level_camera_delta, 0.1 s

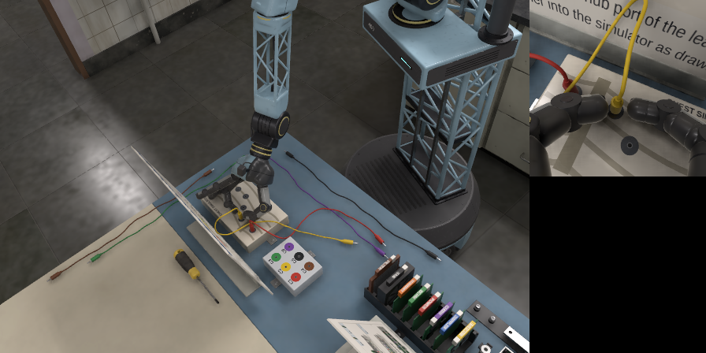R -217 1094 774, -41 67 -61, -86 -5 52, 17, tips 0 -21 158, 30 124 158, 0 19 160, -30 119 161. Base. Camera 1157, -10 77 63, 99 13 0

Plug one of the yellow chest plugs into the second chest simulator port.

R499500499510501497501t500500500i500501499m500500500r500502499 B500500500
